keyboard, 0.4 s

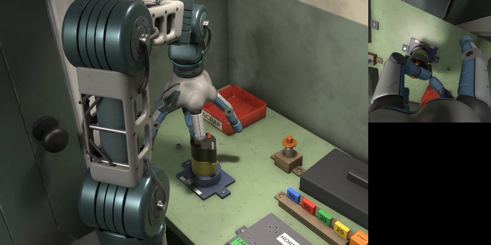R -27 661 861, 0 100 0, -22 0 98, 4, tips 0 -11 127, 98 0 156, 0 12 127, -98 0 156. Camera 767, -4 59 81, 100 7 0

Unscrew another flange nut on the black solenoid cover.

> q46 x4
